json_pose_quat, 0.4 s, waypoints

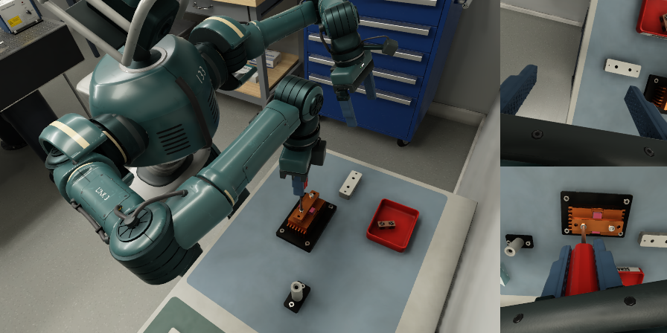R 390 12 168, 0 -1 -100, -29 96 -1, 24. L 400 276 176, 32 0 -95, 1 -100 0, 102. Base. Camera 622 -361 704, -48 49 -73, 80 58 -13
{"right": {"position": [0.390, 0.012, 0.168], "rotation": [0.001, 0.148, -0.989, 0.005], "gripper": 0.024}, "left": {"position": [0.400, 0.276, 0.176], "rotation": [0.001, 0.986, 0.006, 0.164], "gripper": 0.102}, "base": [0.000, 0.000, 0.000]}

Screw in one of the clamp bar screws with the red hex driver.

{"right": {"position": [0.390, 0.012, 0.162], "rotation": [0.001, 0.385, -0.923, 0.005], "gripper": 0.000}}
